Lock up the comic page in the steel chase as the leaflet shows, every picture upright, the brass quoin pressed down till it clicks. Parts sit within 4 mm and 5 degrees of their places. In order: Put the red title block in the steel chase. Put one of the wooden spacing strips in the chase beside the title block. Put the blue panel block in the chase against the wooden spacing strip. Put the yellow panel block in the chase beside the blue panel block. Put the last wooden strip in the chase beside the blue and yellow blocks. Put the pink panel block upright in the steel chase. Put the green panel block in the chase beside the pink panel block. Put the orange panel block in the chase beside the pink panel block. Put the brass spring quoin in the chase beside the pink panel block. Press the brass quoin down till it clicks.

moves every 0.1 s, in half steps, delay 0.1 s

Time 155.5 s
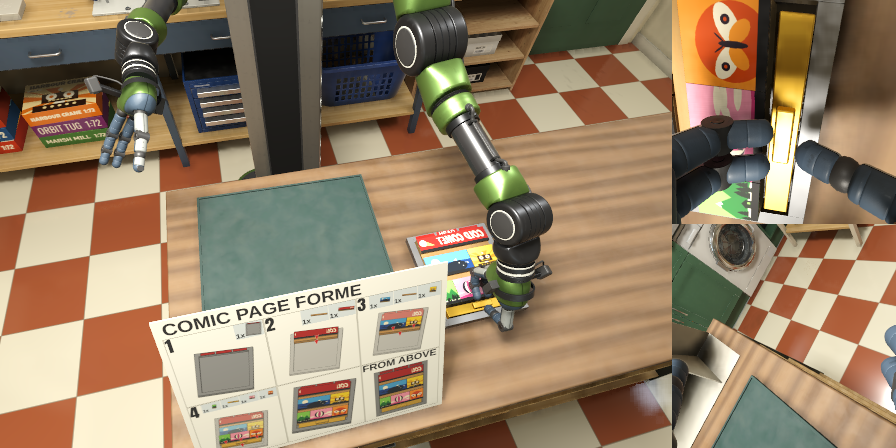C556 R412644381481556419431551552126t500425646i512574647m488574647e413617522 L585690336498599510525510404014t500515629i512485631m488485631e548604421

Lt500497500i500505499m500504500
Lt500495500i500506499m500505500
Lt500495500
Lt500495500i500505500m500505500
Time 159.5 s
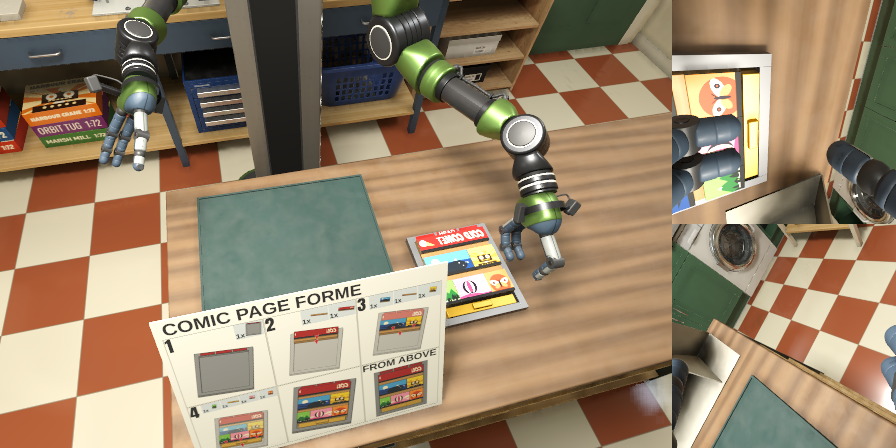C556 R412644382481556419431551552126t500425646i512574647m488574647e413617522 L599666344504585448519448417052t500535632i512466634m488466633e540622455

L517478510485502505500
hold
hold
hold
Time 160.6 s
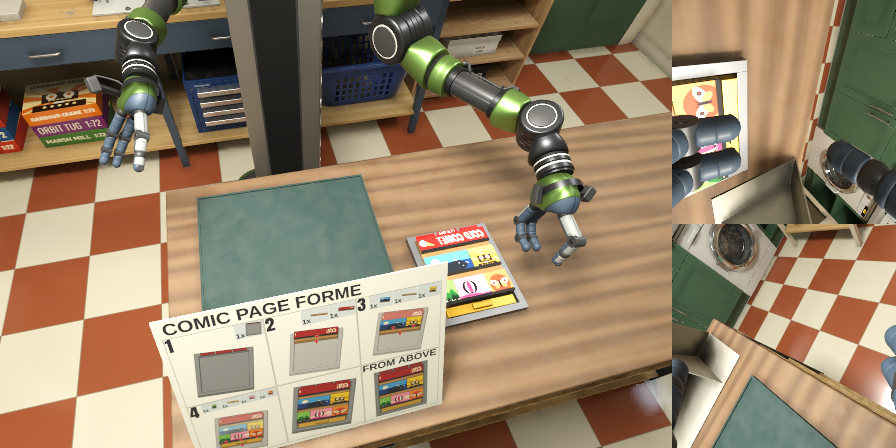C556 R412644381481556419431551552126t500425646i512574647m488574647e413617522 L604660346501578438520439423052t500535632i512466634m488466633e541623457

done
